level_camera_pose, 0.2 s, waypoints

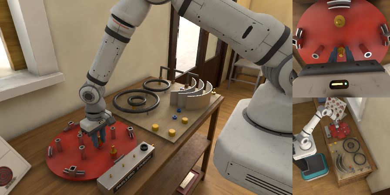R -183 484 563, -3 100 5, -59 2 -80, 25. Base. Camera 535, 0 46 89, 100 0 0
R454621391497600505441502420025 B500500500

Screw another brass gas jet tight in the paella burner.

R454621391497600504409499458000
